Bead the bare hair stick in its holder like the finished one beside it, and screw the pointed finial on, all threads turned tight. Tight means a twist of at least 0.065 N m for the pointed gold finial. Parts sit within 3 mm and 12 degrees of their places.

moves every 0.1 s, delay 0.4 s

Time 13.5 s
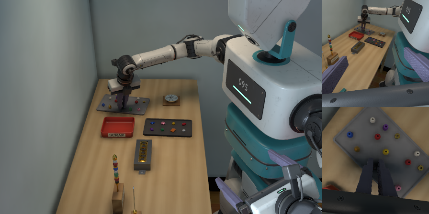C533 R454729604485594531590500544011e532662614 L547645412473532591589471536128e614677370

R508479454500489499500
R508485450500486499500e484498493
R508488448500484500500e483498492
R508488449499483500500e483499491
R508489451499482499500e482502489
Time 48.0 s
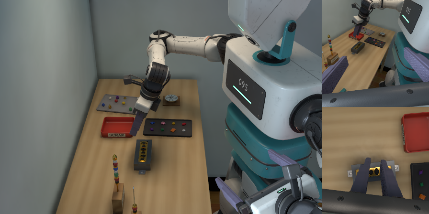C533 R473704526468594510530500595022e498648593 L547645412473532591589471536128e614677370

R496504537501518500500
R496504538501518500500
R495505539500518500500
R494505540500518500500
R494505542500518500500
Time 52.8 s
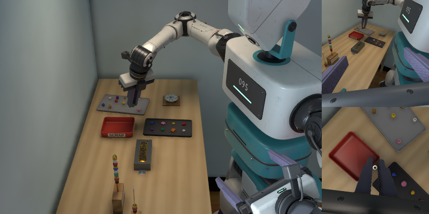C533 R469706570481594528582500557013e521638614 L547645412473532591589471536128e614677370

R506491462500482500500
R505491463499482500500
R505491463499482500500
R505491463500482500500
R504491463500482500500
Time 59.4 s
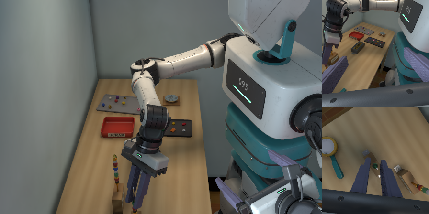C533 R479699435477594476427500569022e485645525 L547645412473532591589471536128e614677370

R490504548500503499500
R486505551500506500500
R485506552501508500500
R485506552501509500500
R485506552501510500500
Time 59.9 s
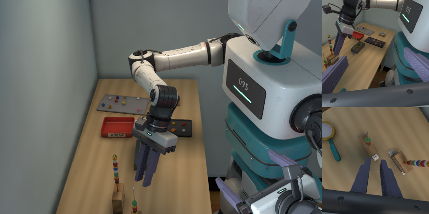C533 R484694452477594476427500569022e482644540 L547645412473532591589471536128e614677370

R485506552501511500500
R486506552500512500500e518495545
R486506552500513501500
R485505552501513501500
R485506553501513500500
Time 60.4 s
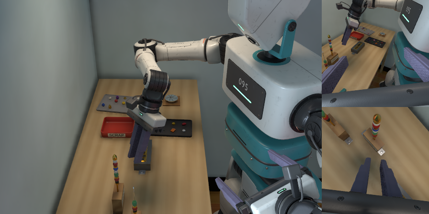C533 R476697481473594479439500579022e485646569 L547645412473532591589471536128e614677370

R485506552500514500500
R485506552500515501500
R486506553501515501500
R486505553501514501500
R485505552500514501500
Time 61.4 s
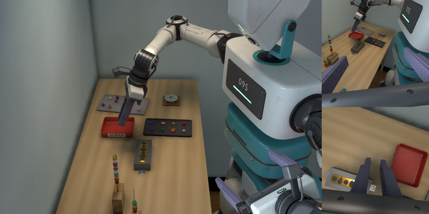C533 R459704540464593496487499599022e516639611 L547645412473532591589471536128e614677370

R486506552501513501500
R486506553500512500500
R486505553500511500500
R486505552500511501500
R486506552500510501500
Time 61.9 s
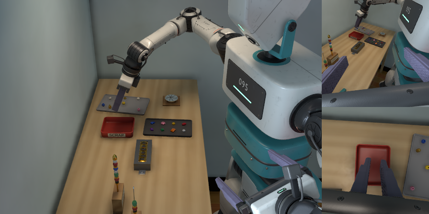C533 R451707569463593506514500599022e529634618 L547645412473532591589471536128e614677370

R486507551501508501500
R487511550501506501500
R488516547500505500500
R489521538
R491523529
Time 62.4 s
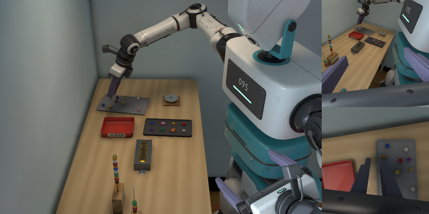C533 R443710599465593513535500594022e534631620 L547645412473532591589471536128e614677370

R495519519501500501500
R497513510
R498506504
R500502501
hold
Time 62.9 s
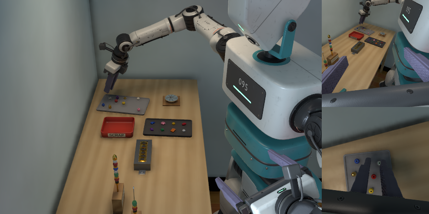C533 R437720622466593515542500591022e531633619 L547645412473532591589471536128e614677370

hold
R500506500
R500512500
R499515500
R499514500
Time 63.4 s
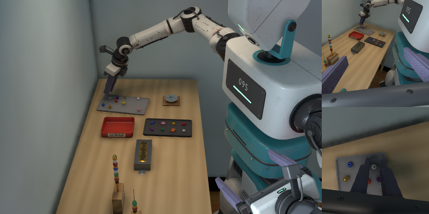C533 R436723625465592516542500591022e530634618 L547645412473532591589471536128e614677370

R500510500
R500506500500500500487
R500503500
R500502500
hold
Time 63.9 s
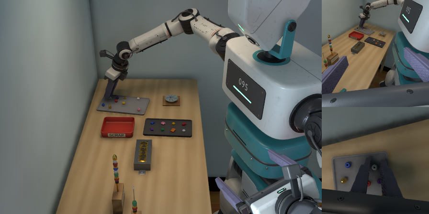C533 R436728625465592516542500591022e528636618 L547645412473532591589471536128e614677370

hold
R500500500
hold
R500500500500500500497
R500500500500500500497
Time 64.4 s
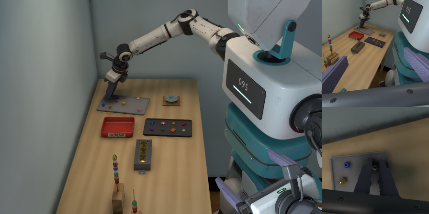C533 R436731625465592516542500591012e527636617 L547645412473532591589471536128e614677370

R500500500500500500497
R500500500500500500505
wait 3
R500491500
R501480499
R502468495
R503461489
R507465476500499500500
R511474464500497500500
R514482455500495500500
R515487449499493499500
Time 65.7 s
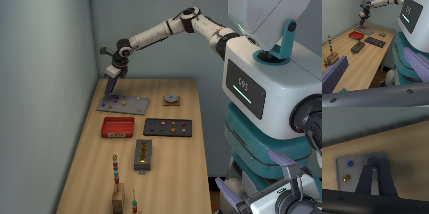C533 R436723624465592516542500591012e530634618 L547645412473532591589471536128e614677370

R515489448499492499500
R515490448500491499500
R516489447500489500500
R516489447499488500500
R515489447499488499500
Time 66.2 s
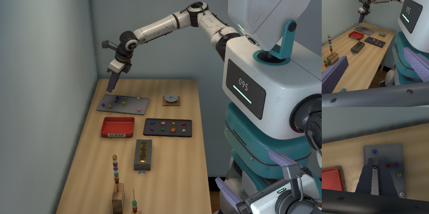C533 R443709603464592514535500594012e536629620 L547645412473532591589471536128e614677370

R515490448500488499500
R516490448500487500500
R515489447499486500500
R515489446499486499500
R514489446500486499500e470513486
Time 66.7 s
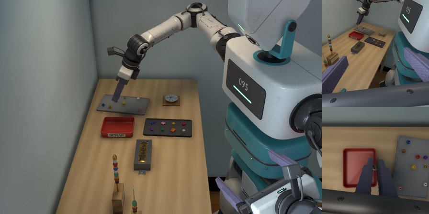C533 R452702574462592506515500599012e533631620 L547645412473532591589471536128e614677370

R513489447500486500500
R512489447499486500500
R512489446499486500500
R511489446500486500500
R510489446500486500500e464509462
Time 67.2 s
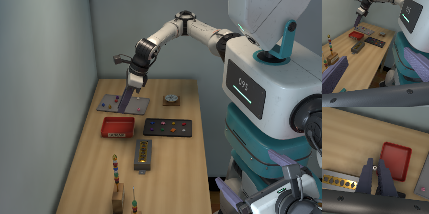C533 R460696544462592496489500599012e520637614 L547645412473532591589471536128e614677370

R510489445500486500500e466505460
R510489445500487500500e468502456
R510489446499487500500
R510489447499488499500
R510489446499488500500
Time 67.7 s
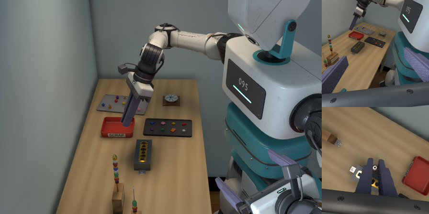C533 R467690514464592486463499593012e500644596 L547645412473532591589471536128e614677370

R510488446500489500500
R510489446500490500500
R510490446499491500500
R508491446499492501500
R507494446499493500500
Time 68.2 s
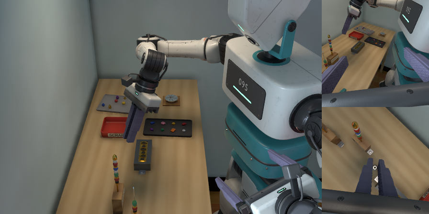C533 R472684487469593479443500582012e486644570 L547645412473532591589471536128e614677370

R505497447499495500500
R502500452
R500503459
R499504471
R499503483
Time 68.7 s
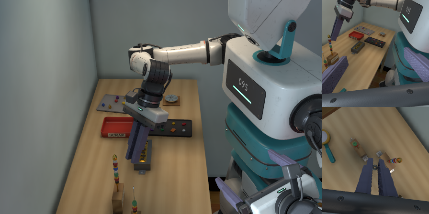C533 R478678454474593474428499570012e482640541 L547645412473532591589471536128e614677370

R499501492
hold
hold
hold
R500503501
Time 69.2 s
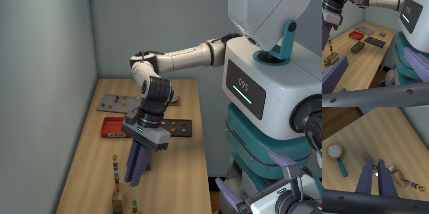C533 R478680434474593473427500569012e485638524 L547645412473532591589471536128e614677370

R500505501
R499506500
R499506500
R500506500
R500506500
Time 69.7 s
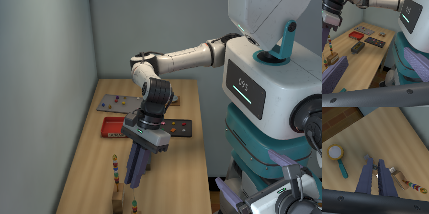C533 R478680433474592472427500569012e485639523 L547645412473532591589471536128e614677370

R500510500
R500516500
R500522500
R500525500
R500520500
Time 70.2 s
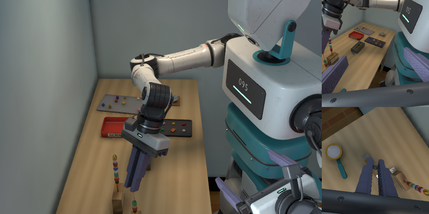C533 R478684433474592472427500569012e485641524 L547645412473532591589471536128e614677370

R500513500
R500506500
hold
hold
hold
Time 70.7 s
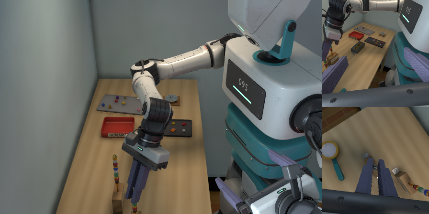C533 R478695433474592472427500569012e485646525 L547645412473532591589471536128e614677370

R500500500500500500511
hold
hold
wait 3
R503497503
R508493508
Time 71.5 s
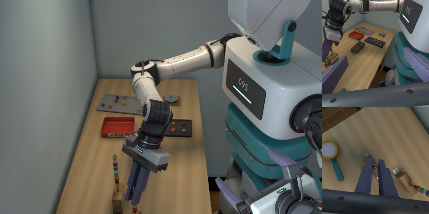C533 R478696433474592472427500569023e485647525 L547645412473532591589471536128e614677370

R513489516
R517486524
R513488532
R501495540
R490503545500502499500
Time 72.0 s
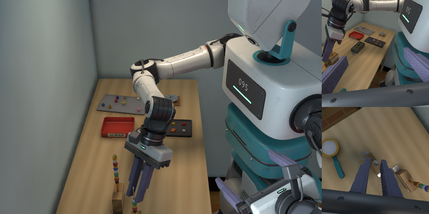C533 R481694436474592472427500569023e485647527 L547645412473532591589471536128e614677370

R485507549500505499500
R483508551501507500500
R483507551501509500500
R482507551501510500500
R482508551501510500500
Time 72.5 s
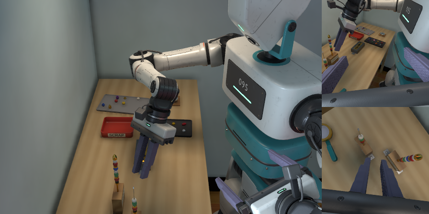C533 R482691457473592472429501570023e482647544 L547645412473532591589471536128e614677370

R483508552501511500500
R483507552500513500500
R482507551500513500500
R482508551501513500500
R482508552501514500500e525490537
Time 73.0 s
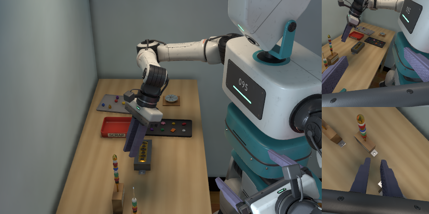C533 R473695483469592477441500581023e487649572 L547645412473532591589471536128e614677370

R483507552500514500500
R483507552500514500500
R483508551501514500500
R483507551501514500500
R483507552500515500500
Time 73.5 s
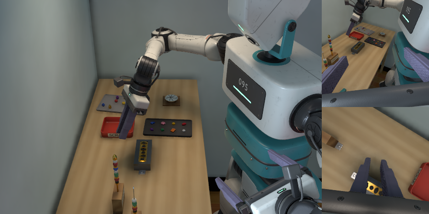C533 R462699515464592486465500594023e500646595 L547645412473532591589471536128e614677370

R483507552500514500500
R483507552501513500500
R483507551501513500500
R483507551500513500500
R483508552500512500500
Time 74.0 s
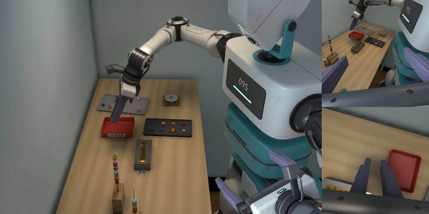C533 R452704544462592497493500600023e515641610 L547645412473532591589471536128e614677370

R483507552500511500500
R484507551500510500500
R483508551501509501500
R484511550501508501500
R484515548500506500500
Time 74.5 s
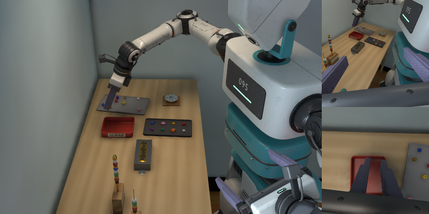C533 R443708573463593506517500599023e525636616 L547645412473532591589471536128e614677370

R486519542500504500500
R489523534
R492522524
R495517514
R497509507
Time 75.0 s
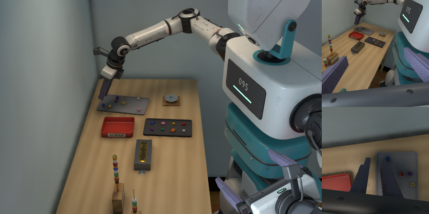C533 R434713598464593511530500595023e527635617 L547645412473532591589471536128e614677370

hold
hold
hold
hold
R500506500
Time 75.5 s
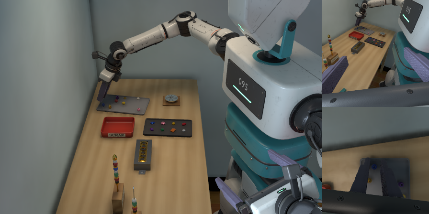C533 R430723610464592512532500595023e525638616 L547645412473532591589471536128e614677370

R500512499
R500515499
R499515500
R500511500
R500506500500500500486
R500503500
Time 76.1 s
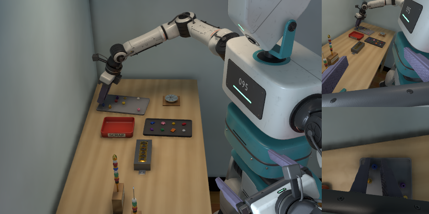C533 R430727610464592512532500595023e524638616 L547645412473532591589471536128e614677370

R500502500
hold
hold
hold
hold
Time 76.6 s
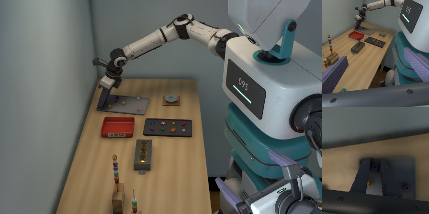C533 R430731610464592512532500595023e523640615 L547645412473532591589471536128e614677370

hold
R500492500
R500482499
R502469497
R504461492
R509464480500499500500
R515472469500498500500
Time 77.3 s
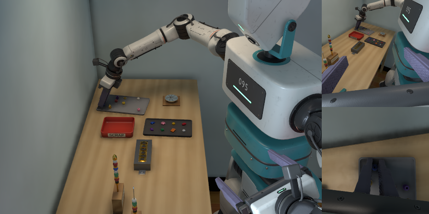C533 R430730610464592512532500595014e523640615 L547645412473532591589471536128e614677370

R519480461500496500500
R521486455500493499500
R522489453500492499500
R522489453499491499500
R522489453499490499500
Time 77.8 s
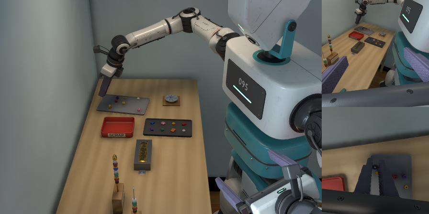C533 R434712602463592512530500595014e528634618 L547645412473532591589471536128e614677370

R522489453500490500500
R521488452500490500500
R522488452499489499500
R522488453499488499500
R521489452500487500500
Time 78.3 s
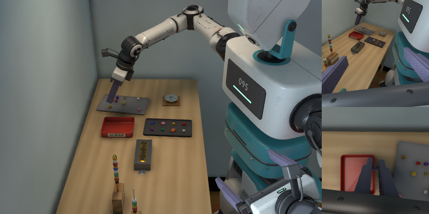C533 R446705576462592506515500599014e530632618 L547645412473532591589471536128e614677370

R520489451500487500500e477508488 Le501500500
R519488451499487499500
R517487451499487499500
R516489450500487500500
R513489449500487500500
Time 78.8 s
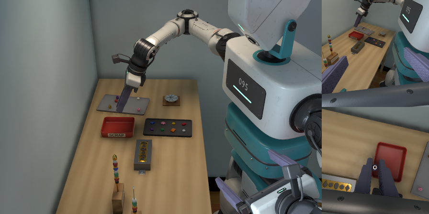C533 R459698549461592498493500600014e523637615 L547645412473532591589471536128e614677370

R512488449500487500500
R511487449500487500500e466505462
R510488448499488500500e469501459
R510488448499488499500e472500457
R510488449500488500500e475499455
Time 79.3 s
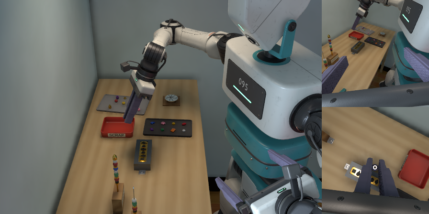C533 R468691521464592488468500595014e506642602 L547645412473532591589471536128e614677370

R510488449500489500500
R510488449499490500500
R510488449499490500500
R510488449499490500500
R508490448499491500500
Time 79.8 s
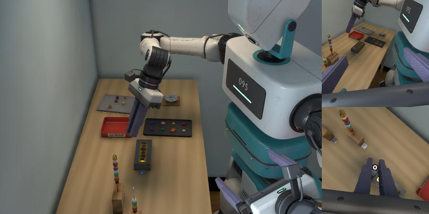C533 R474685495468593481448500586014e488643578 L547645412473532591589471536128e614677370

R506493448499493500500
R503497448499495501500
R499500449499496501500
R496504455
R494506463
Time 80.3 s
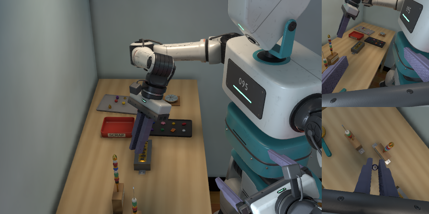C533 R480678464473593474432500573014e481640550 L547645412473532591589471536128e614677370

R494505474
R495504485
R497502493
hold
hold
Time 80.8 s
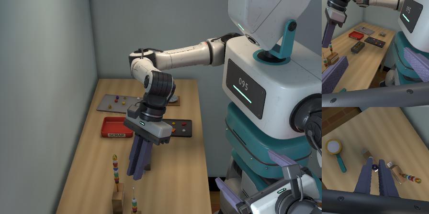C533 R480679438474593473427500569014e484638527 L547645412473532591589471536128e614677370

hold
R499503500
R500505500
R500506501
R500506500
